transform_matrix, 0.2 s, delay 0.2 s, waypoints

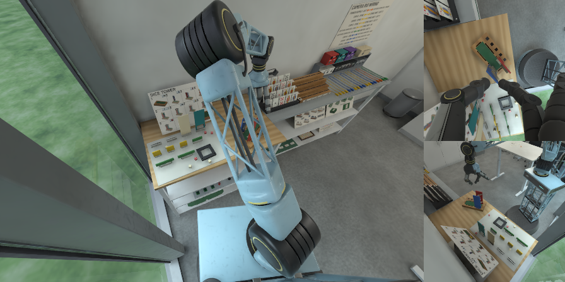R 733 -117 339, -1 -11 -99, -100 -4 2, 16, tips 0 -21 176, 30 125 157, 0 18 178, -30 125 157. Camera 14 196 929, 60 -6 -80, -10 -100 0
matrix: 0.044 -0.999 -0.014 0.733 -0.993 -0.043 -0.108 -0.117 0.107 0.019 -0.994 0.339; gripper: 0.016; thumb: 0.000 -0.021 0.176; index: 0.030 0.125 0.157; middle: 0.000 0.018 0.178; ring: -0.030 0.125 0.157

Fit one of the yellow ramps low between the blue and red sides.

matrix: -0.285 -0.958 -0.015 0.733 -0.954 0.286 -0.093 -0.116 0.093 -0.013 -0.996 0.340; gripper: 0.017; index: 0.030 0.124 0.158; ring: -0.030 0.124 0.158
